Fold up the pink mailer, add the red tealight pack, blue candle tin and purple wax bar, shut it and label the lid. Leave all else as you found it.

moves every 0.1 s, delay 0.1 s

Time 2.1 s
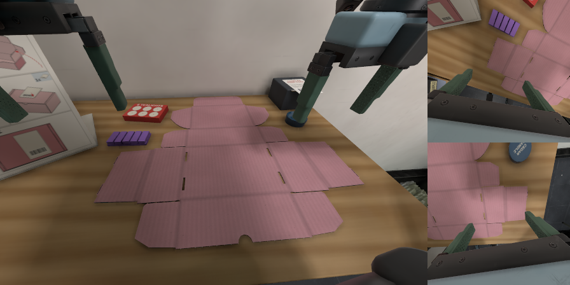C543 R550534305499600501597501523110e615516288 L452527294500600500597500523110e395502253 E487543

hold
R500498500 L500498500
R500493499e500493498 L500493499e501501504
R500486499e500486497 L500486499e502499506
R500481499501500500500e500481496 L501481499e503493504
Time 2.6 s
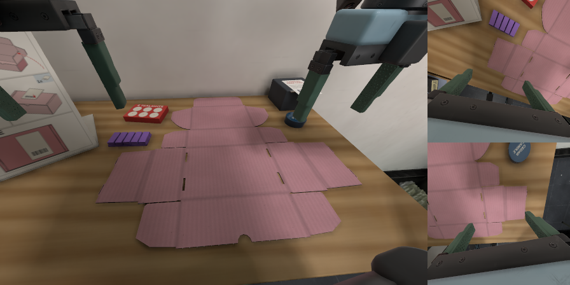C543 R550534305499600501597501523110e615516288 L452527294500600500597500523110e395503254 E487543

R500478499e499479496 L501478499501500500500e504486501
R500474499e498478497 L500474499e505481498
R500478500e499480497 L500477500e504480497
R500482500e500481497 L500482500e503481497
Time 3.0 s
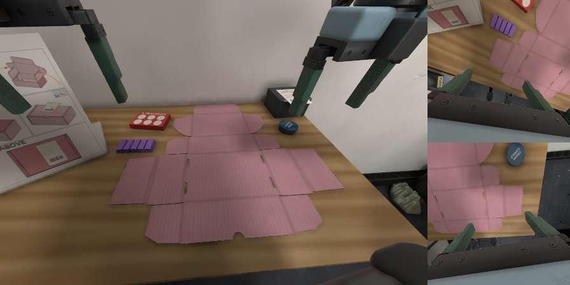C543 R549533308499600502597501523110e614517290 L452526297500600501597500523110e396508258 E487543

R500482500e500481497 L500482500e502481497
R500478500e499479497 L500479500e503478496
R500480501e500479496 L500480501e503479496
R500482501e500481497 L500482501e502481497
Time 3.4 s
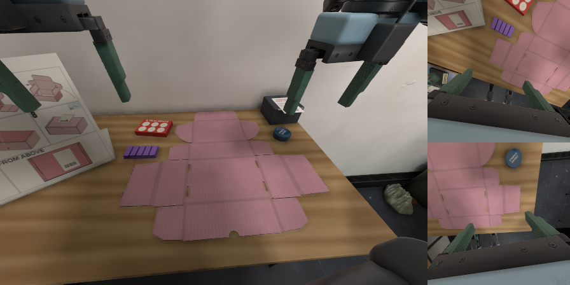C543 R548534312499600502597500523110e613519292 L451527300500600501597500523110e396510260 E487543

R500480500e499480497 L500480500e502480497
R500479500e499479497 L500479500e503479497
R500482500e500481497 L499481500e502481497
R500483501e500482497 L500482500e502481497
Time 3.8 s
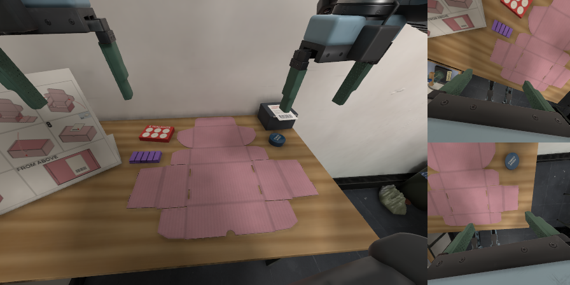C543 R547535315499600501597500523110e611519294 L450528303500600501597500523110e397510262 E487543

R500482501e499482498 L500483501e502481497
R500481500e499481498 L500482501e502481498
R500480500e499479497 L500480500e503480498
R500481500e499480498 L500481500e503481498
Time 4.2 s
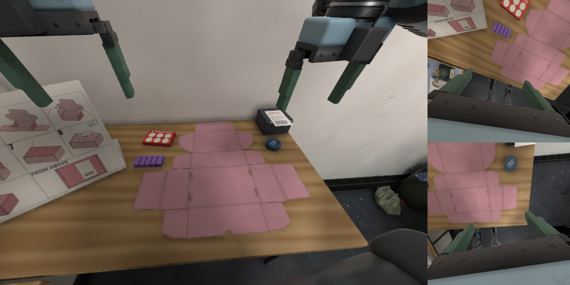C543 R547536317499600501597500523110e611520295 L450529306500600501597500523110e397511263 E487543

R500483500e499482498 L500484501e502482498
R499487501e500484498 L500487501499500500500e501484498
R499493501499500500500e501489499 L500492501e500489499
hold
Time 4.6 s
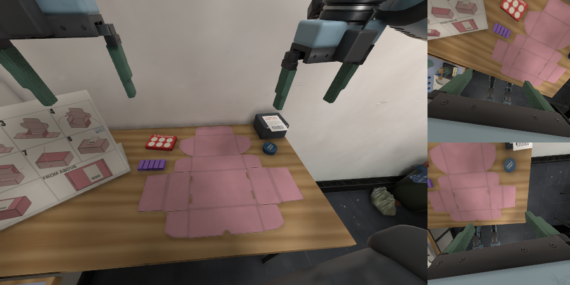C543 R546537319499600501597500523110e610519296 L449530308500600500597500523110e397511264 E487543

hold
L500500500
L500499500
R500499500
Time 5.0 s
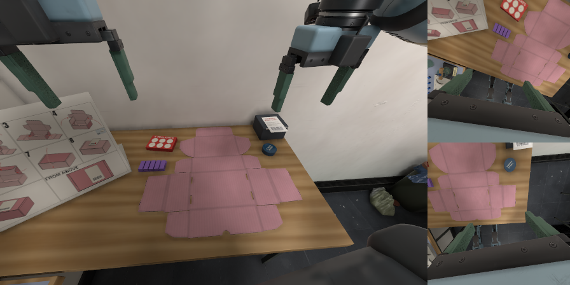C543 R546538320499600501597501523110e610519296 L449531309500600500597500523110e397511264 E487543

B498499498
B490494488
B477486473
B466479461
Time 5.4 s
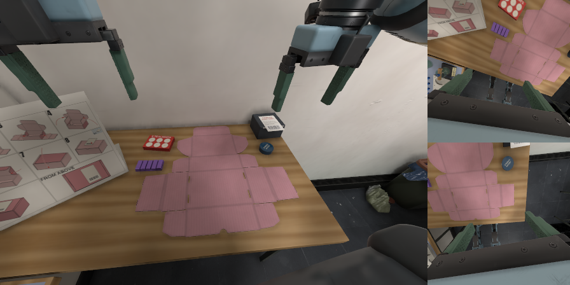C543 R546538320500600500597500523110e609519297 L449531309501600499597500523110e397510263 E487543

B462477457
B466479461
B477486473
hold
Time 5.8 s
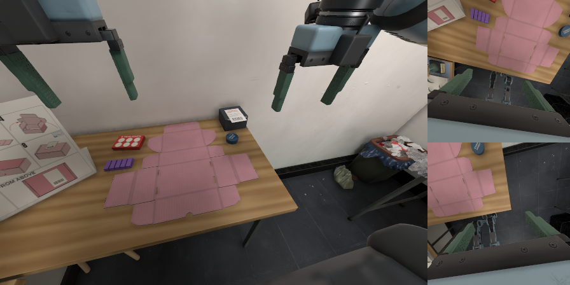C543 R546538320499600501597501523110e609519297 L449531309500600500597500523110e396511265 E487543

hold
hold
hold
hold
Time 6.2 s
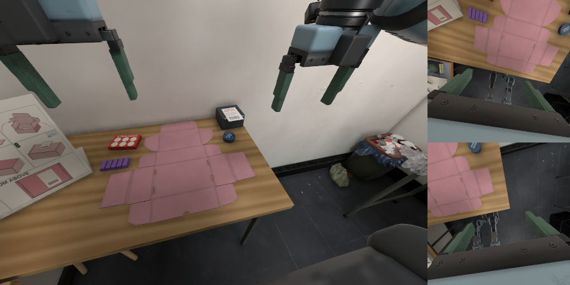C543 R546538320499600500597500523110e611519295 L449531309500600500597500523110e398510263 E487543

hold
L499500500
hold
hold
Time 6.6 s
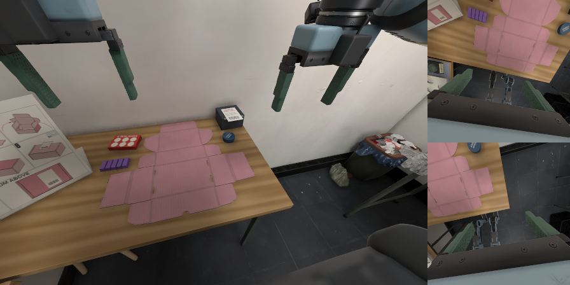C543 R546538320499600501597501523110e610519296 L449531309500600500597500523110e397511264 E487543

hold
E509502
E528506
E547510
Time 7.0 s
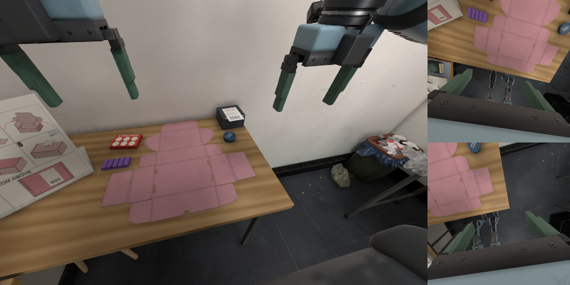C543 R548538319499600501598501521110e611519294 L450531310500600500598500521110e398510266 E488543

E551510
E536507
hold
hold
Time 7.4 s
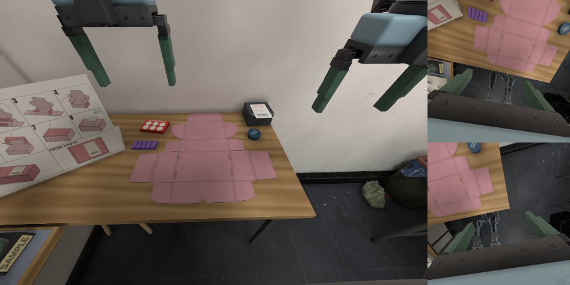C546 R563537309499600501600501502110e621518272 L466530318500600500600500502110e406510285 E499546

hold
hold
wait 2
R494512512500500500460e496497502 L493513510500500500460e493501498
R488526526500500500460e491498508 L486527520500500500460e487501495
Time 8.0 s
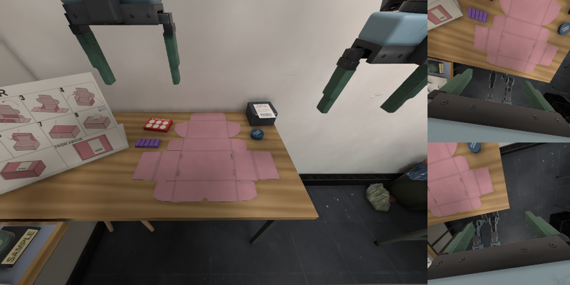C546 R564537308499600501600501501110e621518271 L467530318500600500600500501110e407510286 E499546

R483536537500500500460e485499514 L478539529500500500460e484507496
R481541543500500500460e480505521 L476544534500500500460e487517501
R481543544500500500460e477512525 L476547534500500500460e488523503
R481544542500500500460e476517525 L478547533501500500460
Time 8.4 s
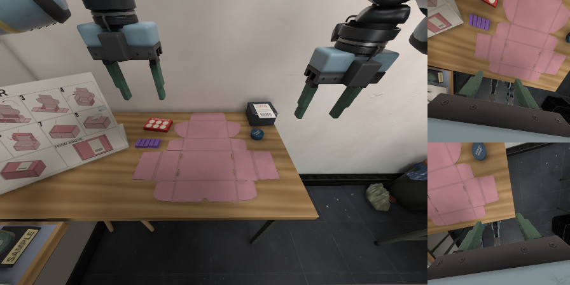C546 R558551323500600500600500501064e615519277 L459546330500600499600500501060e401514285 E499546

R482545538500500500460e476518523 L481547530501500500460
R483545534501500500464e477518520 L484548527501500500469
R485544530501500500500 L487548524
R487543526 L491547522
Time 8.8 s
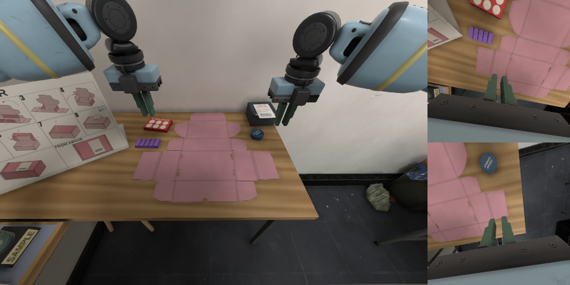C546 R550571340500600499600500501007e604526287 L450567343500600500600500501003e399524287 E499546

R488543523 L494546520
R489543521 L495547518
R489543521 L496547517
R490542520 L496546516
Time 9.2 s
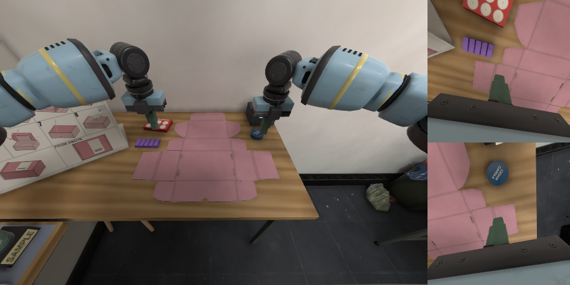C546 R544590350500600499600500501000e595536294 L446588351500600500600500501000e400535290 E499546

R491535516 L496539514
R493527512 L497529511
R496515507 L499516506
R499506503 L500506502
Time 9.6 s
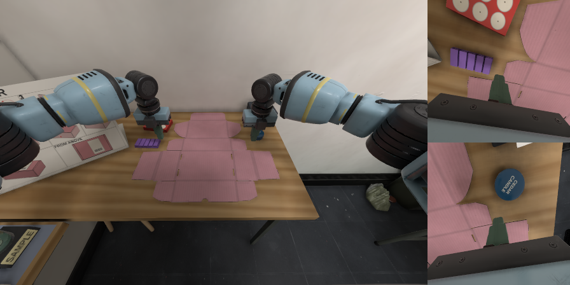C546 R540605358500600499600500501000e587545297 L445605357500600500600500500000e404544292 E499546

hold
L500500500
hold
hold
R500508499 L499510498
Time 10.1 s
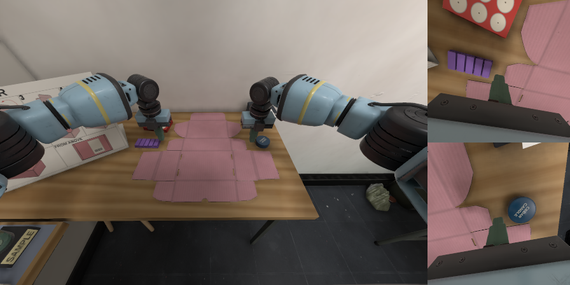C546 R540607359500600500600500500000e586545297 L445607358500600500600500501000e405545293 E499546

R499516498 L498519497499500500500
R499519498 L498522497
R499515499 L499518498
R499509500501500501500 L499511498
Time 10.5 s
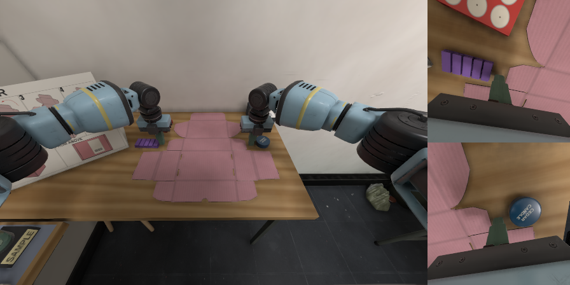C546 R540612358500600500600500500000e586548297 L444613357500600499600500501000e404549292 E499546

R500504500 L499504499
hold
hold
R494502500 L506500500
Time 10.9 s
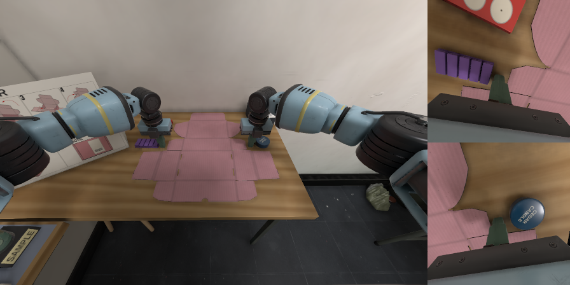C546 R540614358499600501600501500000e586549297 L444616357500600500600500500000e404550292 E499546

R488501500 L512500500e507497503
R488500500 L511500500
R493499499 L505499500
R493491499 L505491500
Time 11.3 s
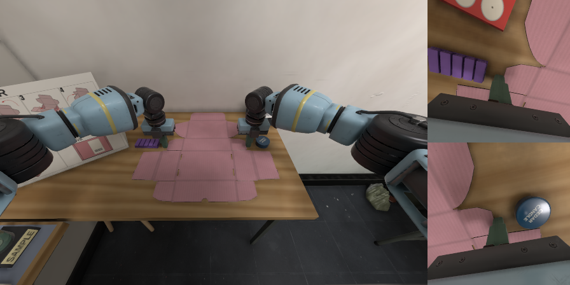C546 R537614358500600501600500500000e584550298 L447616356499600500600501501000e406550293 E499546

R494485500 L505485500
R502495500e503494500 L498495500
R509510499 L490510500
R504511500 L496512500500500499500
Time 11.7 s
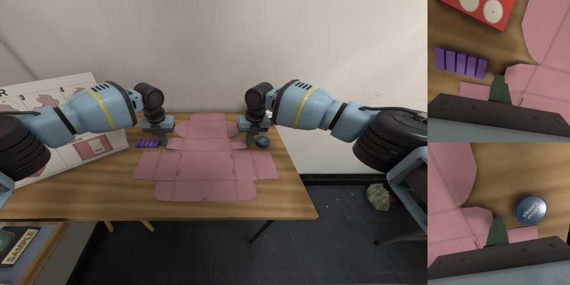C546 R537611358500600501600500500000e584548298 L447613357499600500600501500000e405548293 E499546

R491504500500500503500 L509504501500500497500
R488498500500500515500 L512497500500500485500
R493494500499500527500 L507494500500500472500
R491491500500499532500 L509491500501501467500e472514484
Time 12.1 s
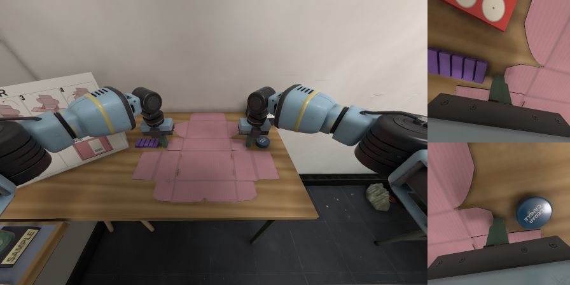C546 R537614358490600500600510500000e587550297 L447616357508600499600492501000e403551292 E499546

R488489499500500531500 L512489500501500469500
R485488499500500524500 L516488500500500476500
R481488499500499516500 L519488500500501485500
R475487499500499506500 L525488500500501495500
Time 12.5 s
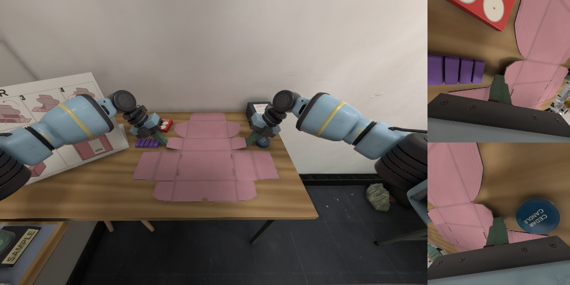C546 R535609359452588501588548500000e599558291 L448612357548588501588452502000e393557286 E499546

R473489499500499496500e484488510 L527490500500501503500
R472488500500500491500e477482512 L528489500500500508500
R468492499500500491500e471486513 L531493499500500510500
R467502500500500493500 L533502500500500507500
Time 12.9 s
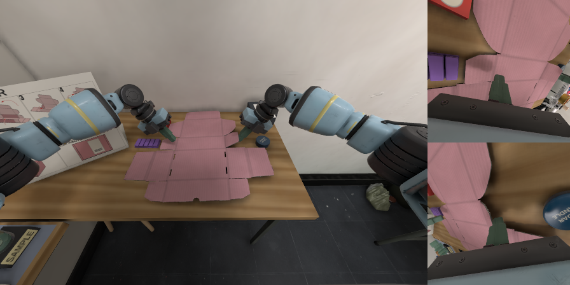C546 R524604358453588500588547500000e593554294 L460607357546589500589454501000e398555289 E499546

R470512500500500495500 L530512500500500505500
R476516500500500497500 L523516500500500503500
R484517500501500498500 L516517500500500502500
R490514500 L509514500
